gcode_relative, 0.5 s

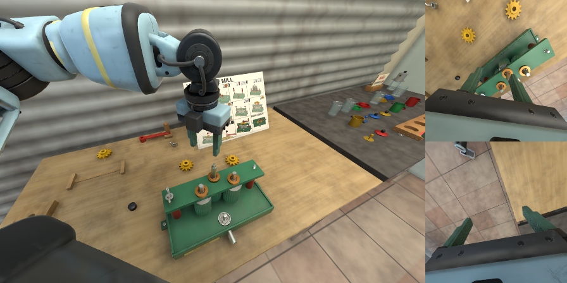R 491 -349 308, -1 -1 -100, 86 51 -1, 110. L 465 126 218, 0 0 -100, -22 -97 0, 60. Base. Head 17 41. Camera 209 25 475, 72 22 -66, 29 -96 0

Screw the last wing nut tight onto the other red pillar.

T2 G91 G1 X87.5 Y112.6 Z-25.1 A-0.4 B0.0 C8.2 S60.1
